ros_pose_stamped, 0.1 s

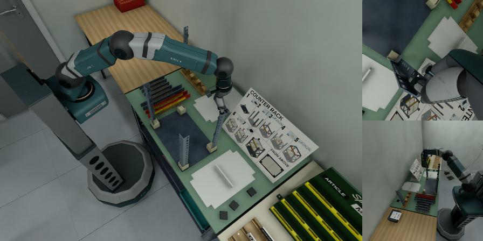R 420 -595 1162, -14 -69 -71, 38 62 -68, 0, tips 37 57 115, 21 43 117, 5 41 112. Base. Camera -94 -798 1908, 40 37 -84, 68 -73 0
pose: {position: {x: 0.4198, y: -0.5949, z: 1.1618}, orientation: {x: 0.207, y: 0.901, z: -0.381, w: 0.011}}
gripper: {position: 0.0000}
thumb: {thumb_x: 0.0366, thumb_y: 0.0574, thumb_z: 0.1150}
index: {index_x: 0.0205, index_y: 0.0428, index_z: 0.1166}
middle: {middle_x: 0.0050, middle_y: 0.0414, middle_z: 0.1118}
base: {forward: 0.0000, left: 0.0000, turn_left: 0.000}

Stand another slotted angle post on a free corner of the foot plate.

pose: {position: {x: 0.4177, y: -0.5955, z: 1.1608}, orientation: {x: 0.206, y: 0.902, z: -0.379, w: 0.009}}
thumb: {thumb_x: 0.0516, thumb_y: 0.0474, thumb_z: 0.1160}
index: {index_x: 0.0205, index_y: 0.0408, index_z: 0.1156}
middle: {middle_x: 0.0046, middle_y: 0.0410, middle_z: 0.1121}
